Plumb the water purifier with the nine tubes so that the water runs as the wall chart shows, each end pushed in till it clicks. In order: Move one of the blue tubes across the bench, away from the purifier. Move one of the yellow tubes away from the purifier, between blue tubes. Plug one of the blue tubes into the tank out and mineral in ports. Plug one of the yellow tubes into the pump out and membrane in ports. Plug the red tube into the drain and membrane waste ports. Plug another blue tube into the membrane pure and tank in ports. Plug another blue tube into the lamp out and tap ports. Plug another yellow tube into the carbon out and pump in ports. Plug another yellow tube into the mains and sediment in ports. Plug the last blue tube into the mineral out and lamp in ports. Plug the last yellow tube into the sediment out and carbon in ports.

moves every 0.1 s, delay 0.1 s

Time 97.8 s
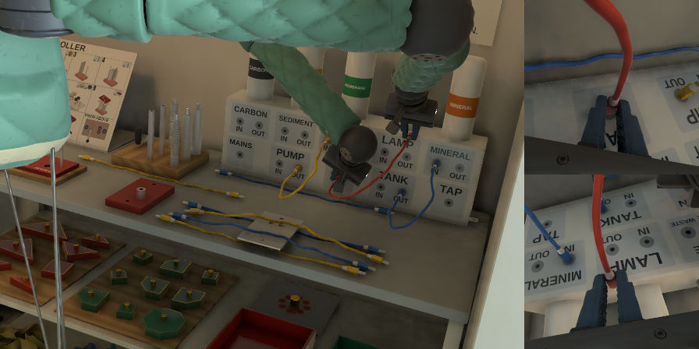C521 R601617638524577560407500537013e559526490 L564657659494570571415459534013e470546662

L502499509
L502499508
L501499505
L500499503
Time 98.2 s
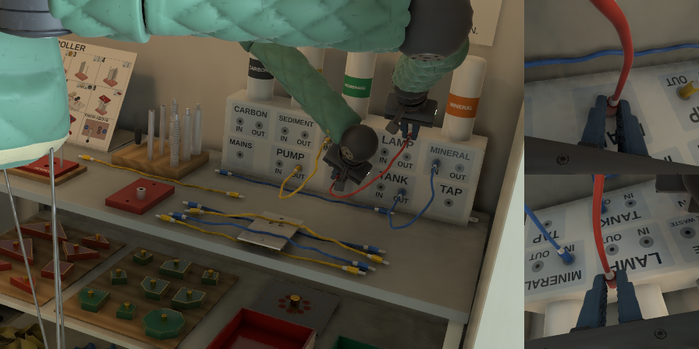C521 R601617638524577560407500537013e559526491 L565657660494571571415459534013e470546661

L499499502
hold
hold
hold
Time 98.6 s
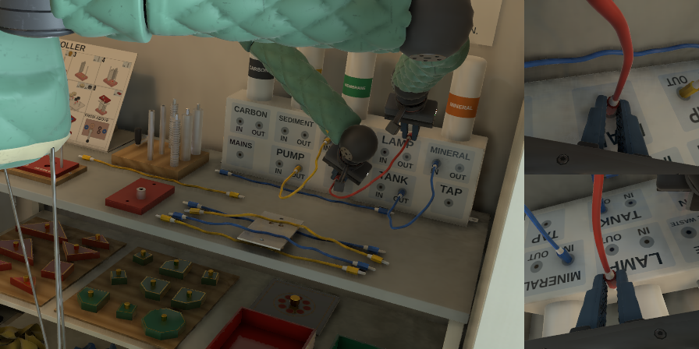C521 R601617639524577560407500537013e559526491 L565657660495570571415459534013e470546662

hold
hold
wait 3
L498498500500500500500
hold
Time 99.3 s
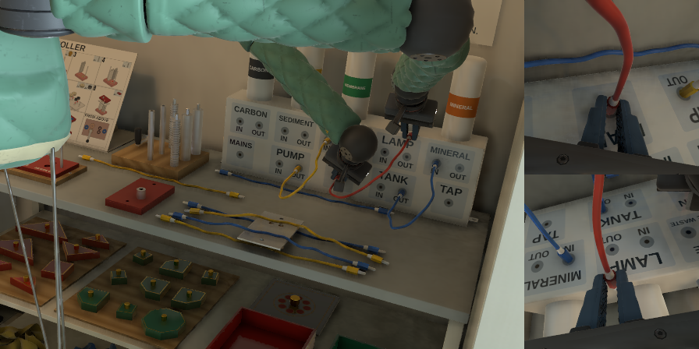C521 R601617638524577560407500537013e559526491 L565657660495570571415459534013e470546662

hold
hold
hold
L498498501500500500510
L499499501
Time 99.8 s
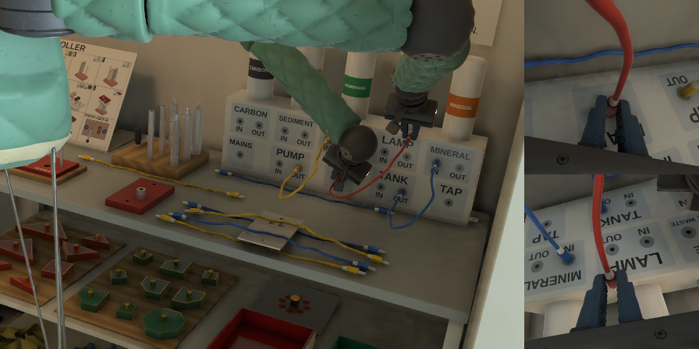C521 R601617638524577560407500537013e559526490 L565657660495570571415459534013e470546662

L499499502
hold
hold
hold
L498498499
